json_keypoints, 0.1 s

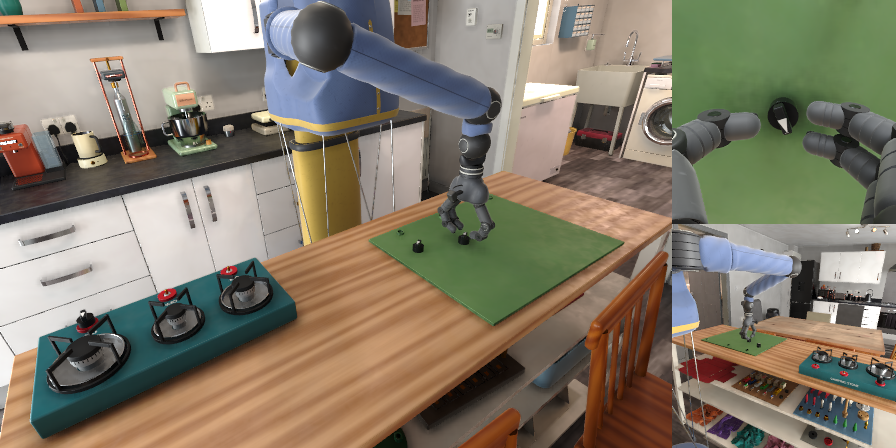R 687 -50 39, 0 0 -100, -100 0 0, 38, tips 0 -32 159, 15 29 160, -15 29 160. Base. Camera 1282 -838 584, -76 46 -47, 55 83 -7
{"arm": {"points": [687.7, -49.6, 158.6, 716.4, -50.2, 38.5, 658.1, -50.0, 38.7], "thumb": [0.0, -32.3, 159.2], "index": [15.2, 28.6, 160.3], "middle": [-15.2, 28.5, 160.4]}, "base": [0.0, 0.0, 0.000]}

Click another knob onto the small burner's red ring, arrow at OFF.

{"arm": {"points": [688.8, -49.8, 146.8, 712.8, -50.4, 26.7, 664.0, -50.2, 26.9], "thumb": [0.0, -26.8, 159.2], "index": [15.2, 23.6, 160.3], "middle": [-15.2, 23.6, 160.4]}}
